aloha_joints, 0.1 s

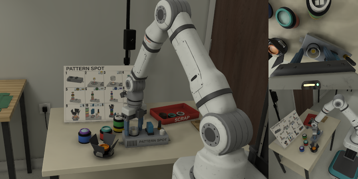R joints 72 38 112 0 29 168, 209 -471 64, 0 0 -100, -87 -49 0, 70. Torso joints 531. Base. Camera 478 619 666, -22 -91 -34, -97 22 4
[1.265, 0.671, 1.958, 0.001, 0.508, 2.935, 0.64, 0.531, 0.000, 0.000, 0.000]

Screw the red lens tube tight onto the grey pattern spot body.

[1.263, 0.623, 1.957, 0.001, 0.557, 2.879, 0.64, 0.531, 0.000, 0.000, 0.000]
